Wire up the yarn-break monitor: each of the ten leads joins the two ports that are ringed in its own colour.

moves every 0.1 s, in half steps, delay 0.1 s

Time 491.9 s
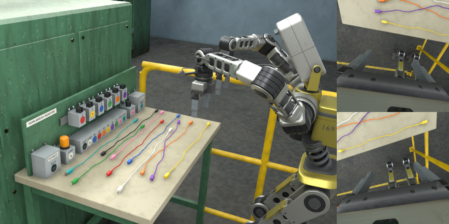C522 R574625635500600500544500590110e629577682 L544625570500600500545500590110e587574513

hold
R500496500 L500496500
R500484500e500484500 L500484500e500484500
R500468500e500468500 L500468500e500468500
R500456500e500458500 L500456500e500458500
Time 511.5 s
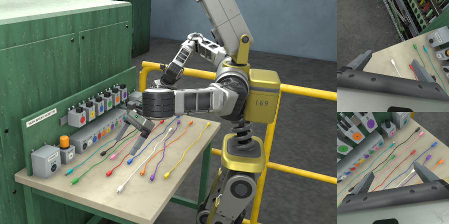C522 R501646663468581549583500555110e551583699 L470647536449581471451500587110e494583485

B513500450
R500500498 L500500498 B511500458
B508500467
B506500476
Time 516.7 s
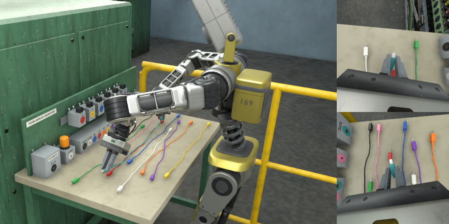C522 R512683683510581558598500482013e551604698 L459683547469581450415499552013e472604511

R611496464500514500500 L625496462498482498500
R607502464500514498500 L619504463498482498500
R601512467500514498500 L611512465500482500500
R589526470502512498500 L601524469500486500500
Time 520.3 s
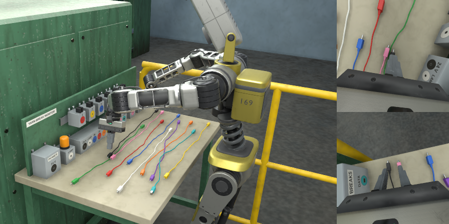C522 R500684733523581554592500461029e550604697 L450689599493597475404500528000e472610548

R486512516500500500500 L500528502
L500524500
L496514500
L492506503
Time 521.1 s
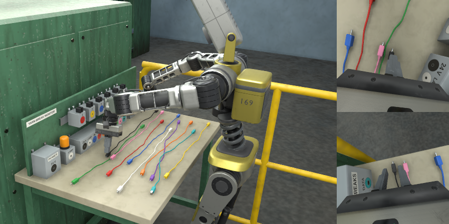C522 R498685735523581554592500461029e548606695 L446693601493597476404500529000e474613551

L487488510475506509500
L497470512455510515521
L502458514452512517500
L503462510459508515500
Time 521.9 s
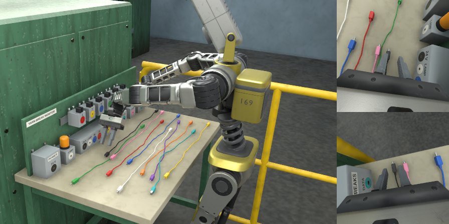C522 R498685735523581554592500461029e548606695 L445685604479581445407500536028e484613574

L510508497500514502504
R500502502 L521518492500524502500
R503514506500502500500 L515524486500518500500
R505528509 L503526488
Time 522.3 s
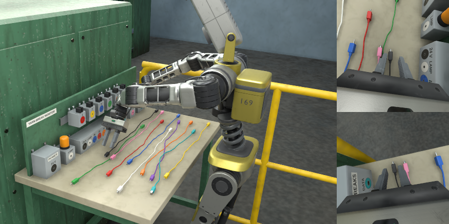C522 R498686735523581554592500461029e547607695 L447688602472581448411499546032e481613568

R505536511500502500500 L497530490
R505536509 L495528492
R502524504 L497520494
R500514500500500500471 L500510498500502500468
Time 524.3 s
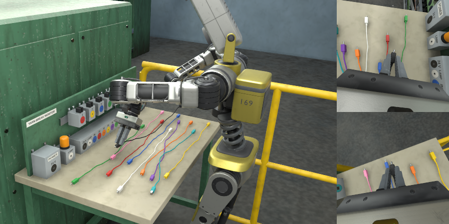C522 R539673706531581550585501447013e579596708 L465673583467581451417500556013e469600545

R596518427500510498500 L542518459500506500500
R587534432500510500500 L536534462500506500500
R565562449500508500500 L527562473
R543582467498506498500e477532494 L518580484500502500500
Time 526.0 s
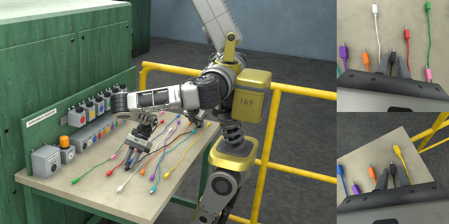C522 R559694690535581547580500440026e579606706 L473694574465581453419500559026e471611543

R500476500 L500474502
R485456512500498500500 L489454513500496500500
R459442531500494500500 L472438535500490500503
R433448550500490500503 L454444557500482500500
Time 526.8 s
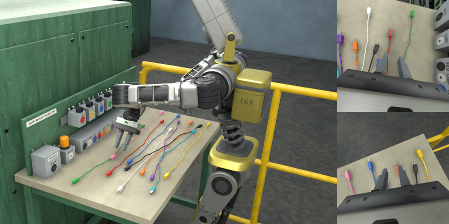C522 R539681705530581550586499449029e576599707 L460681591475581447410500543029e474607556

R409500567500486500500 L470522536500490500500
R413502564500486500500 L482516522500494500500
R420506559500486502500 L493510509
R429512552500488502500
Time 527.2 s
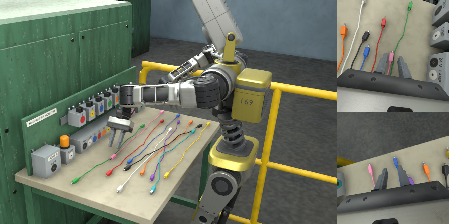C522 R520681719525581553591499458029e565599704 L455685597479581445407501536029e477610563

R439518545502490500500 L500500500
R450520536502492500500
R463518526500494502500
R478514517500496502500
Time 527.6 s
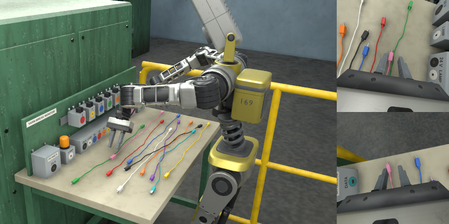C522 R508684728522581555593499464029e557602701 L455685598479581445407500536029e477610563

R491506507
hold
hold
hold
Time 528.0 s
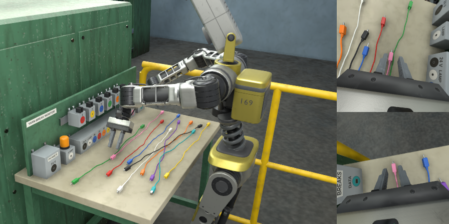C522 R506685729521581555594500465029e556603700 L455685597479581445407500537029e477610563

R503514508500502500500 L499514494
R505530511 L499528488500498500500
R507538511500504500500 L501538488
R505536509 L501538490
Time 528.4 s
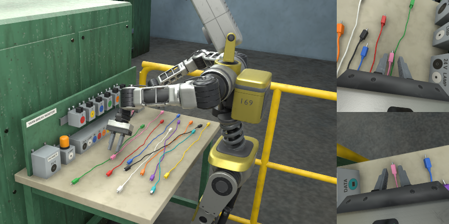C522 R507690731522581555593500463029e555606699 L455690596479581445407500536029e478613563

R502526504 L501526494
R500514502500500500471 L500512498500500500471
hold
hold
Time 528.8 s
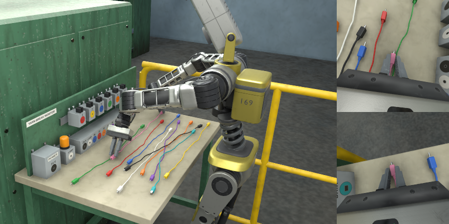C522 R507694732522581555593500463013e554608698 L455694595479581445407500536013e479615563

hold
R500498498 L500498500
R503482494 L502482496
R507460487 L505462487
R515436470 L515438470
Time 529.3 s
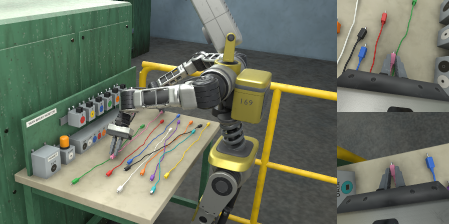C522 R508690731522581555593500463013e556605700 L455690594479581445407500536013e477613561

R524422449 L523422451
R536424428 L532424428
R544438409500502498500e530462517 L540438411500500500500e472440415
R549464396 L545462398e480448412
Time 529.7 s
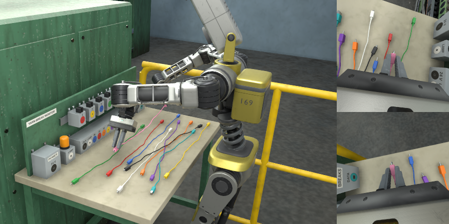C522 R515675716521581555593501463013e564596704 L462675580478581446407499536013e469601544

R552486390 L548484392e490470409
R556500387 L550498390498500498500e498488408
R556504385 L550502390e504492411
R556504385 L550502390
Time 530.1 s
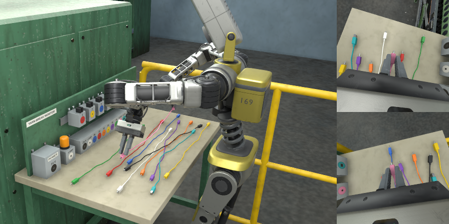C522 R526673692522581555593501463013e563597704 L472673557478581446407499537013e468596524

R554502385 L550502392498500500500
R554502385e447524476 L550502392498502500500
R554506387e430520464 L548506392e537508397
R551518394e418522451 L545518398
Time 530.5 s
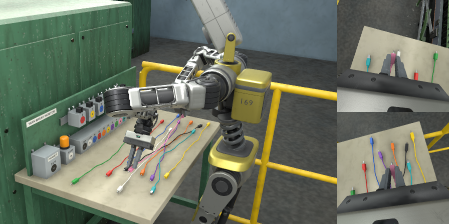C522 R537674668522581555593501462013e552601699 L483674534477581446407499538013e474596503

R546536404e419532441 L542536409
R536562428e439552444 L533560432e536534448
R523580453500502500500 L521578455500502500500e527550469
R513574474 L511572475e515546490
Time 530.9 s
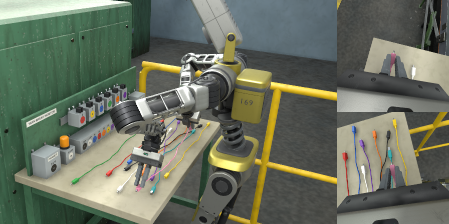C522 R545686652522581555592500462013e539612687 L490685518477581445408500538013e481603490

R505554489 L505552489
R500532496 L502532500
R500516500 L500516502e502514502
R500506500 L500506500
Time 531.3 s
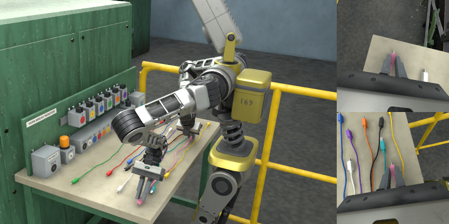C522 R546694650522581554592500462013e539617684 L490693517477581446408500539013e482608491

hold
hold
hold
R500500500500500500513 L498500500500500500513
hold
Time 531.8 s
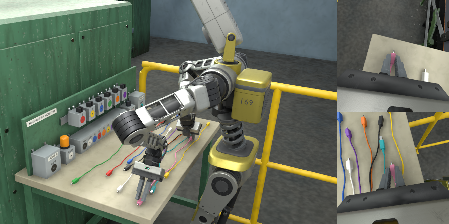C522 R546694650522581554592500462013e539617685 L491694517477581446408500539014e482608491

hold
hold
R500490500 L500490502
R498472500 L500472502
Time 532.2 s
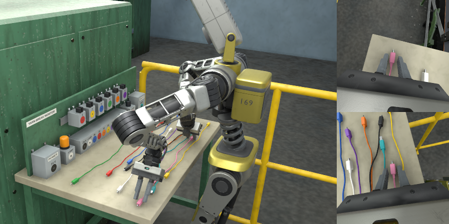C522 R546694650522581554592500462026e539617685 L490694517477581446408500539026e482608491

R481456508 L481456508500500500503
R448442522500500500503 L448444524
R417448535 L416448540500502500500
R398466544500502498500 L399466548500504498500
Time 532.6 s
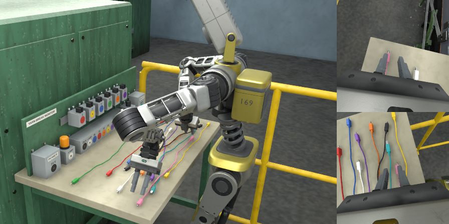C522 R538684653522581554592501462029e539607688 L483684520477581446408499539029e482602490

R390484544 L391486550500506498500
R388494545500502500500 L387494553
R388498547 L387498553500504502500e468490558
R388500547 L391500552500504502500
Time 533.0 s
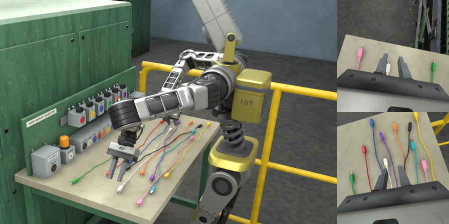C522 R515680663524581554592499460029e536602687 L459680531476581447409500541029e475600500

R394502544500500502500 L395502550500506502500
R402506539 L402506545
R413512536500500502500 L414510540500504500500
R423518533 L425516534500504500500
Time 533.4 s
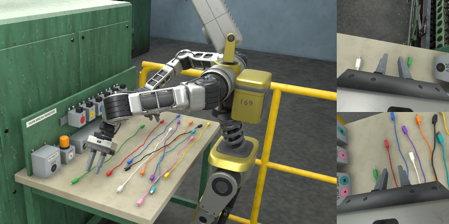C522 R493681672524581553591499460029e530603680 L438681542474581447410500544029e471601513

R438520525 L439520529
R454520517 L454520521
R471516511 L471514513
R486508504
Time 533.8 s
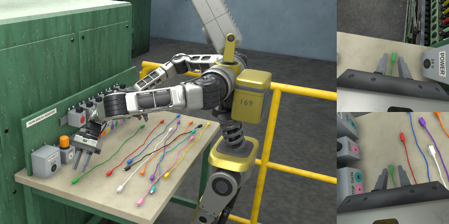C522 R481685677524581553591500459029e526607674 L426685547474581447411500545029e469604522

hold
R500500500 L502500500500502500500
hold
hold
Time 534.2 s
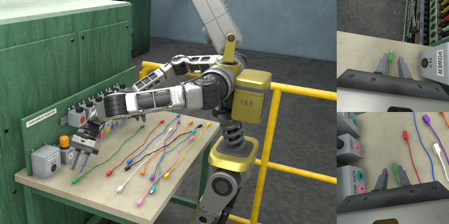C522 R480685678524581554592500460029e526607673 L425685548473581448411500546029e470604522

R504514504 L499516492500498500500
R507530509 L499530488500496500500
R507540511 L499540488500496500500
R505538508 L499538492
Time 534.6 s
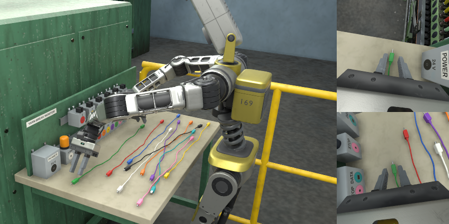C522 R481689679524581554591500460029e526610673 L425689546474581447410500544029e470607523

R502526504 L499526494500498500500
R502514500500500500471 L500512498500498502471
R500504500 L500504500
L500502500500500500500
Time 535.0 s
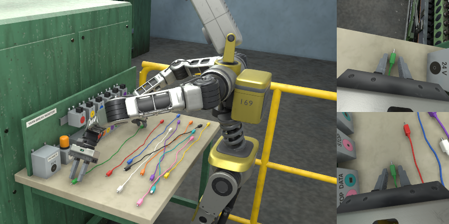C522 R482694680524581554591500460014e526612672 L425694545474581447410500543014e470609524

hold
R500498500 L500498500
R500484500500498500500 L500482502500502500500
R498466498500492500500 L505462509500506500500
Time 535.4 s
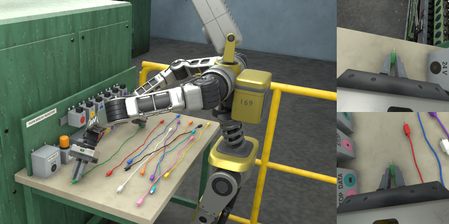C522 R482693680524581554592500460013e527611673 L425693545474581447410500544013e470609523

R489456491500472500500 L519440540500520500500
R482456484500452500500 L532430573500536500500
R478462482500444500500 L542430592500546500500
R478470480500442500500 L545438600500550500500
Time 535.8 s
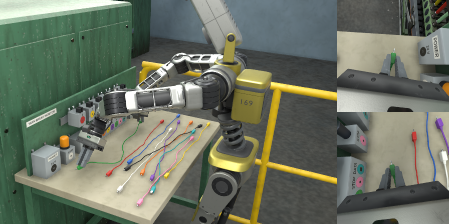C522 R478684677506581558599500489013e528603678 L431679559462581455423499563013e469600522

R478480480500442500500 L546442604500552500500
R478486480500442500500 L546444606500554500500e495460543
R478492480500440500500 L548444607500554500500e497464543
R478498480500440500500 L550446607500554498500e499470546
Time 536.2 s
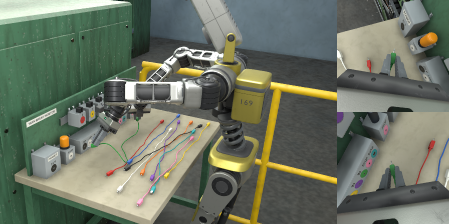C522 R473680673480581556594500533013e530597682 L441667581447581473454499589013e468593530

R476502481500442500500 L550446607500554498500e503468548
R477506478500442500500e514486517 L550446605500554500500
R478508480498442498500 L548452601500550500500
R475508479498440500500 L545454596500548500500
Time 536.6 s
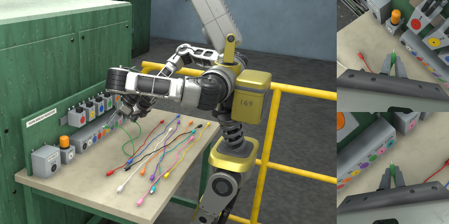C522 R468681668459581542571500570013e533594685 L452655604441581495491500600013e469585541

R476520481500440500500e520510520 L542466586500544500500
R474524483500444500500e520524518 L537472576500538500500
R475528493500464500500 L527480561502530500500
R480528502 L519488544502522500500
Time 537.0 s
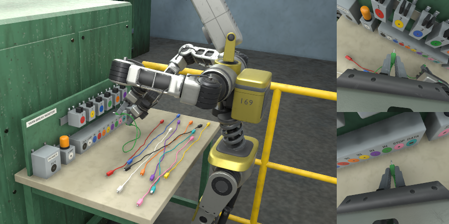C522 R463686665446581524541500591013e537597688 L460649620442581512520500598013e471582549

R488518501 L511496523500512500500
R494506501500500500500
R500500500
hold
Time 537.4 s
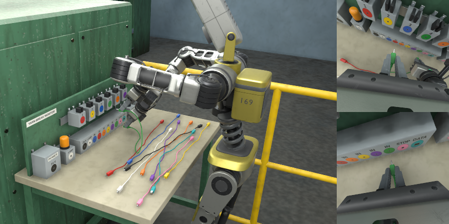C522 R461689665446581523539500592013e536599687 L461648623443581515525500597013e471581550

hold
hold
R498500500 L500500500
R491498505
R481498508
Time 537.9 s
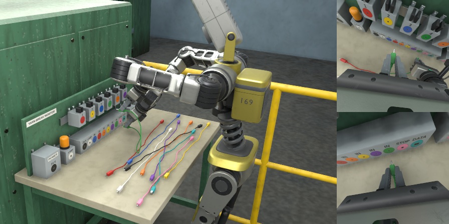C522 R461688665446581523540500592013e536599687 L461648623443581515525500597013e471581550

R471498511
R467498512
R471498511
R477500509498498502500e500510498
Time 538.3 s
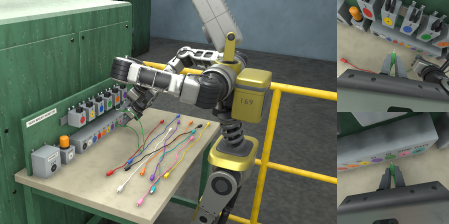C522 R455688668446581524540500592013e533599684 L461648623443581515525500597013e471581550

R479500510e498516498
R477498511e500512498
R475498511e491512491
R473498511
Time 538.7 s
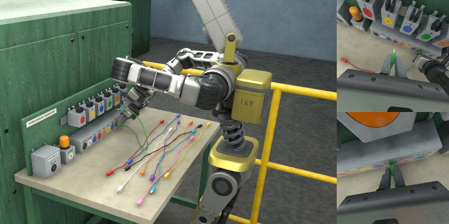C522 R452688669446581522539501592013e533601684 L461648623443581515525500597013e471582550

R477498511
R481498508
R491498505502500504500
R502498500
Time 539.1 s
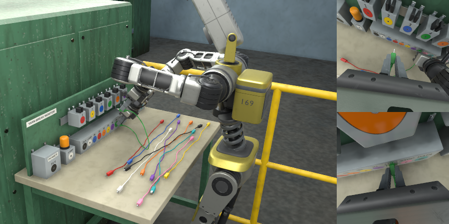C522 R451688669447582522539500592013e533602684 L461648623443581515525500597013e471582550

R504498498
R504498498
hold
hold
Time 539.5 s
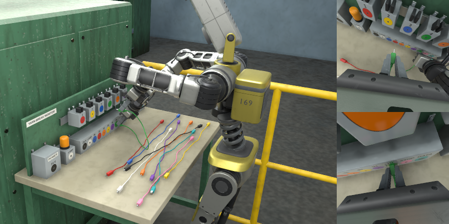C522 R451688669446581523539500592013e533602684 L461648623443581514525500597013e471582550

R504498498500500500513
hold
hold
hold
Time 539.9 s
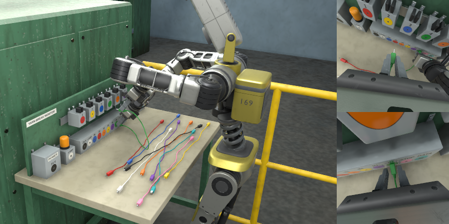C522 R452688669446581523539500592026e534602684 L461648623443581515525500597013e471582550

R502498500
R513488494
R529478493500502500500 L500500504
R555468504500514500500 L498502522500504500500
R579464521500528500503 L495506547500508500500
